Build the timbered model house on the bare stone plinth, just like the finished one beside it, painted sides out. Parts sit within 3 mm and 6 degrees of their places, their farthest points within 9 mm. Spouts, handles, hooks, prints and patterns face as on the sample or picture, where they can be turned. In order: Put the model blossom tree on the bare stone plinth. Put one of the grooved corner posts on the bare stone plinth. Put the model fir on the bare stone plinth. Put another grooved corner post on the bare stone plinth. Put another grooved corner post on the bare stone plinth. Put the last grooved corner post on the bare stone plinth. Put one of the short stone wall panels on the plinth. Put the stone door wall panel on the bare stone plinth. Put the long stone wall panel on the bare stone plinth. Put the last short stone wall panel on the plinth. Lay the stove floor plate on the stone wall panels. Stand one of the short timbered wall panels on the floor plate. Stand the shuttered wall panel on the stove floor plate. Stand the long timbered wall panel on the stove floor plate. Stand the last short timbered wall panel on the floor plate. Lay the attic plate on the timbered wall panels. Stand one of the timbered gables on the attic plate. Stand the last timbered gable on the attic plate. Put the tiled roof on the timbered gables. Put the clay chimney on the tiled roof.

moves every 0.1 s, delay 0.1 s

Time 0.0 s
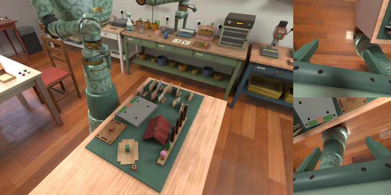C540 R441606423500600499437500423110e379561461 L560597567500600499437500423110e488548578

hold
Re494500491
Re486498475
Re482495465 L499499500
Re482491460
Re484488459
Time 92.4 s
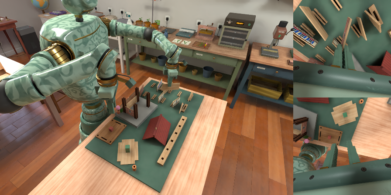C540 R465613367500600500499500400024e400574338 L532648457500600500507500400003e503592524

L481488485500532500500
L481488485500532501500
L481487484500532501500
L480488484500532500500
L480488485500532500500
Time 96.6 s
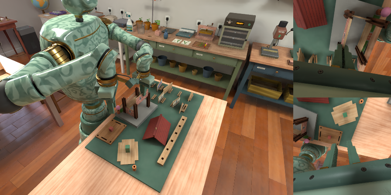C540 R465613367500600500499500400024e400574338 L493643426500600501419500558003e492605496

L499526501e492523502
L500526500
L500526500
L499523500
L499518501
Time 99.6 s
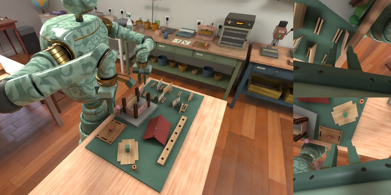C540 R465613367500600500499500400024e400574338 L491655472501600501403501524024e498613545

L499510506500499500500
hold
hold
hold
L499507501500504500500
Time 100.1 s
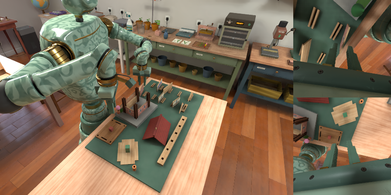C540 R465613367500600500499500400024e400574338 L490661478501600501402501520024e495618549

L498514501500507501500
L499516501500506501500
L499514500
L499508500
L500502500500500499476
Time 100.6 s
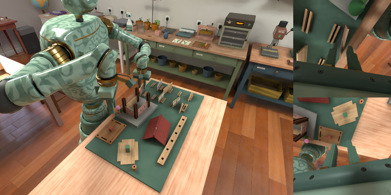C540 R465613367500600500499500400024e400574338 L490668478500600501404500528024e492623549

hold
hold
hold
L499499500
L499492500
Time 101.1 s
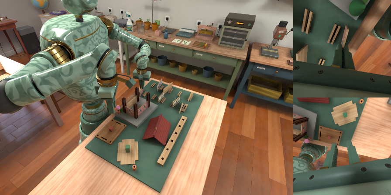C540 R465613367500600500499500400024e400574338 L490669478501600501404500528003e492623549

L500484500
L500475501
L500467500e512477498
L500458498500498501500e514469495
L500454494500494501500e516461491
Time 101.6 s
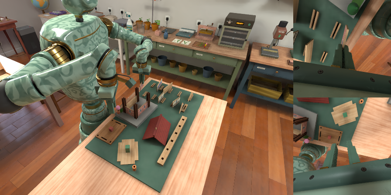C540 R465613367500600500499500400024e400574338 L490656478501600501404500527003e496616549

L500459485500484500500e515460482
L499467476500475500500
L499476471500471500500
L500482470500469500500
L500485470499469500500e503479472
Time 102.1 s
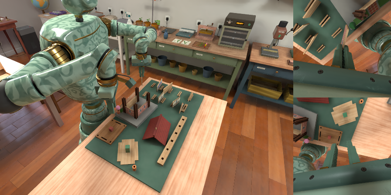C540 R465613367500600500499500400024e400574338 L490638468500600501400500493003e503595538

L499486471499469500500e501482474
L499487471499469500500
L499488470499469500500
L499491471499470500500
L500496475500474500500
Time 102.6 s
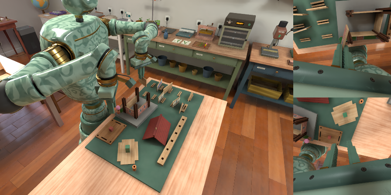C540 R465613367500600500499500400024e400574338 L490630450500600501425500434003e504583522

L500505484500482499500
L499512493499491499500
L499510498499497500500
hold
hold
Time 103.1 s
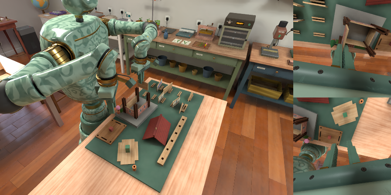C540 R465613367500600500499500400024e400574338 L490634444500600500443500418003e502580515

hold
L500500500e500505500
L500503500
L499505501501500501500
L499505501
L499504500
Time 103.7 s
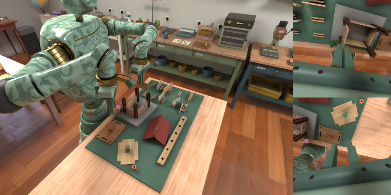C540 R465613367500600500499500400024e400574338 L490635444499600501442500418003e502583515

L499504500
L499505501
L499505501
L500504500
L500504500
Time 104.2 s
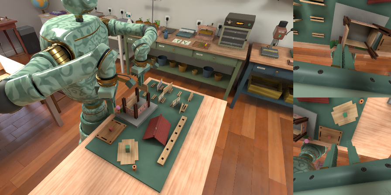C540 R465613367500600500499500400024e400574338 L489637444499600501442500418003e502584515

L500504500
hold
hold
hold
L499507500
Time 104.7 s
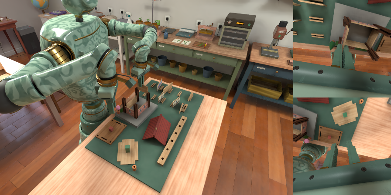C540 R465613367500600500499500400024e400574338 L490639444499600501442500418003e502586515

L499516500
L500522501
L500525501
L499526500
L499526500500500500500
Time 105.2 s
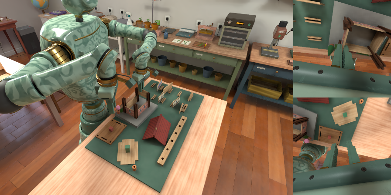C540 R465613367500600500499500400024e400574338 L490650444499600501442500418003e502592515

L499525500e496522499
L499524501
L500518501
L500512501
L499508500
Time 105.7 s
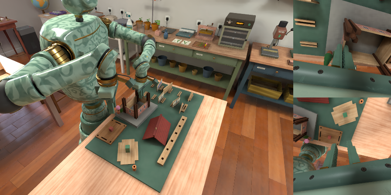C540 R465613367500600500499500400024e400574338 L490662444499600501442500418003e500602515

L499506500
L500503500
L500501501500500500521
hold
hold
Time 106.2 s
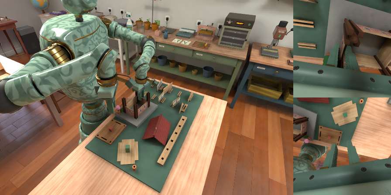C540 R465613367500600500499500400024e400574338 L490664444499600501442500418024e500604515

hold
L499498500
L499491500
L500482500
L500472500
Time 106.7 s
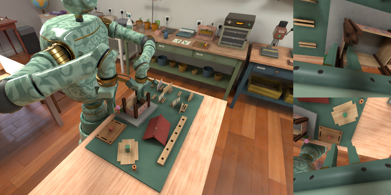C540 R465613367500600500499500400024e400574338 L490662444499600501442500418024e500603515

L500464500
L500461500
L500461500
L500469500e501480499
L500480501e500489498
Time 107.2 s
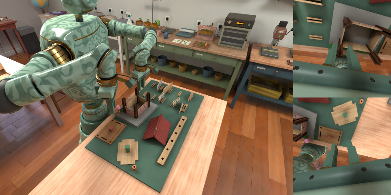C540 R465613367500600500499500400024e400574338 L490644444499600501442500418024e502588515

L499490501
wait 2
L500500500
B500500499
B500498492
B500495480
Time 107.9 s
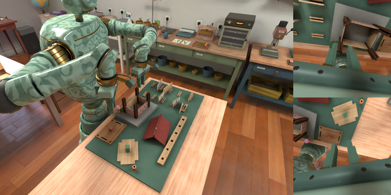C540 R465613367500600500499500400024e400574338 L490639444499600501442500418024e502585515

B500491465
B500488452
B500486441
B500484434
B500483429
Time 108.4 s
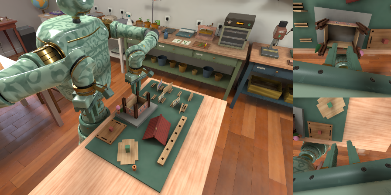C540 R446613353500600500485500401024e378574334 L482639425499600501431500428024e505585494

B500483428
B500483431
B500484436
B499487444
B499489455
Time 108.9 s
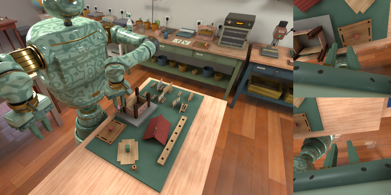C540 R409614336500600500459500409024e338574335 L462639396500600502414500448024e502585456

B500492469
B501496484
hold
hold
hold
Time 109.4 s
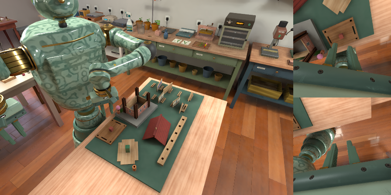C540 R393614332500600500450500413024e323574339 L453639386500600502410501457024e499585442

hold
hold
hold
hold
hold
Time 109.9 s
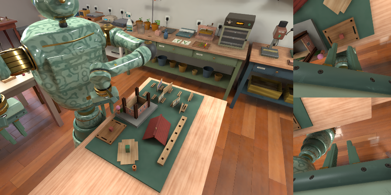C540 R394613332500600500450500413024e323574339 L453639387500600501410500457024e499585442

hold
L506505494498503499500
L513511486495506498516
L520518477491509497500
L526524470489511496500
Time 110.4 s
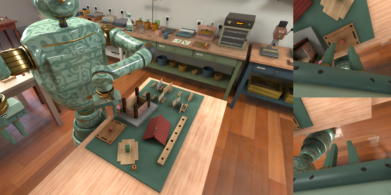C540 R394613332500600500450500413024e323574339 L457642382502600496407500463040e499588443

L529527466487513496500
L529528465486514496500
L528528467486513497500
L525528470487512498500
L517524479491508498500
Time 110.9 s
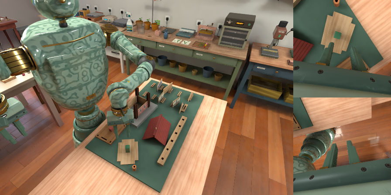C540 R394613332500600500450500413024e323574339 L472657364503596473401499486040e498606446

L509518489495504499500
L504509495497502499500
hold
hold
hold
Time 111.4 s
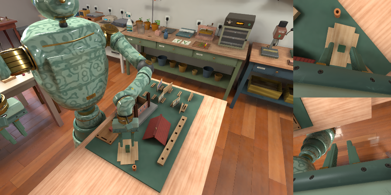C540 R394613332500600500450500413024e323574339 L476664359503594466400500492040e496613447

L499506500
L499512500499500501500
L500514500
L500514500
L499513500
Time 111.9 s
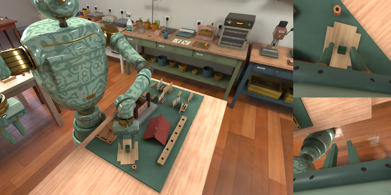C540 R394613332500600500450500413024e323574339 L476668359502594466400500492040e495615448

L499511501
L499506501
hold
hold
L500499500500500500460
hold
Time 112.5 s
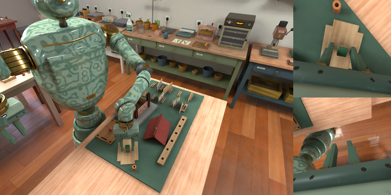C540 R394613332500600500450500413024e323574339 L476673359502594465400500492040e494617448

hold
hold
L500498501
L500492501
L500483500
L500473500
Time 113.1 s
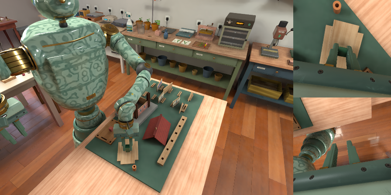C540 R394613332500600500450500413024e323574339 L476671359502594465400500492019e494617448

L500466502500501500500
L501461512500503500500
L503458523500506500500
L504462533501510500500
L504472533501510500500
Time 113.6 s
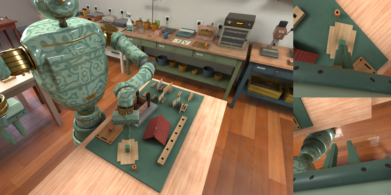C540 R394613332500600500450500413024e323574339 L476653364501594465400500497000e501608451

L502487519
hold
hold
L499505495500499500500
L499511490500497500540
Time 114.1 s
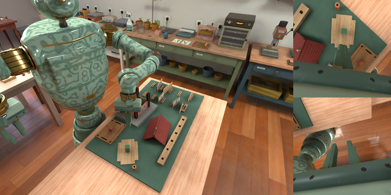C540 R394614332500600500450500413024e323574339 L477646373498594465400500506000e507605458

L498518483500494500500
L497524478500493499500
L496527478500493499500
L497527480500493500500
L499522487
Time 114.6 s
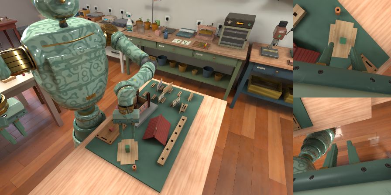C540 R394613332500600500450500413024e323574339 L476656363502594466400500496040e500610450

L500516494499498500500
L500509498
hold
hold
L499505501
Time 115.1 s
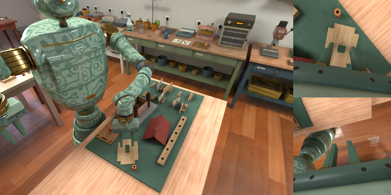C540 R394613332500600500450500413024e323574339 L476664359503594466400500491040e496613447

L499511501
L500514501
L500514500
L499513500
L499511501
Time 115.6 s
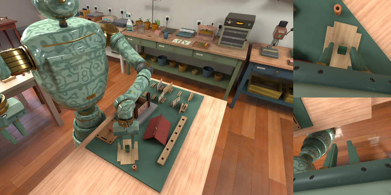C540 R394613332500600500450500413024e323574339 L476669359503594466400500491040e495616448

L500506501
hold
hold
L499499500500500499460
hold
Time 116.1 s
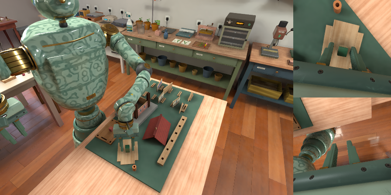C540 R394613332500600500450500413024e323574339 L476673359503594466400500491040e494618448

L500500500500500500500
hold
L500498501
L500492501
L500483500
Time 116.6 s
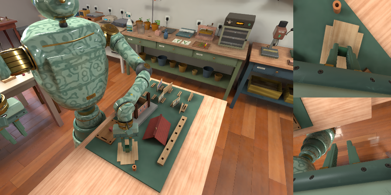C540 R394613332500600500450500413024e323574339 L476673359503594466400500491019e494618448

L500473500
L500465502
L501461512500503500500
L502458522500507500500
L504461533501510500500
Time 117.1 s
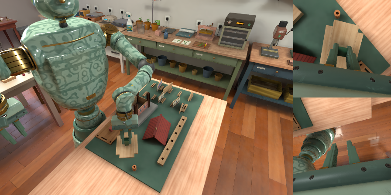C540 R394614332500600500450500413024e323574339 L476657361503594465400501493019e498610449

L504467540501512500500
L504471543501513501500
L505472544501513501500
L505474546501513500500
L505477547501514500500
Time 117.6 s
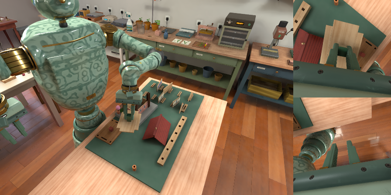C540 R394613332500600500450500413024e323574339 L478639382495594465401501515019e511602465

L505484549501515500500
L505491551501515500500
L505498553501515500500
L505504552501515500500
L505508548501514501500
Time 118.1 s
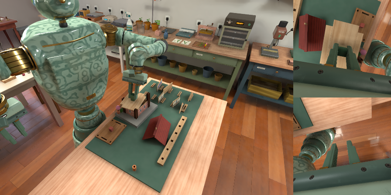C540 R394613332500600500450500413024e323574339 L481632409487594468409501541019e518598490

L504511542501512501500
L502513529501509500500
L502513517501505500500
L501508508500502500500
hold
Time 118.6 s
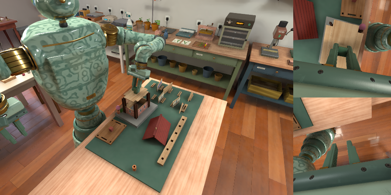C540 R394613332500600500450500413024e323574339 L483637428481594472418501557019e517600511

hold
hold
L499501500
L499503501
L499505501
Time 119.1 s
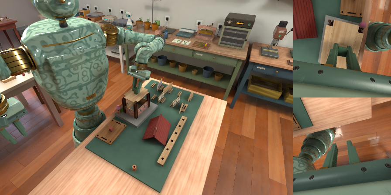C540 R394613332500600500450500413024e323574339 L483639429481594472418501558019e516600512

L499505501
L499505500
L499505500
L500505500
L500505501
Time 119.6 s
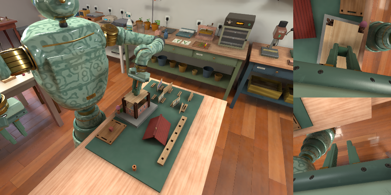C540 R394613332500600500450500413024e323574339 L482642429481594472418501558019e516602512

L500504501
hold
hold
hold
L500507500
L500515500
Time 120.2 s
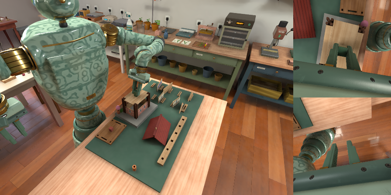C540 R394613332500600500450500413024e323574339 L482643429481594472418501558019e515602512

L499519500
L500520501
L500516501
L500510501
L499507500
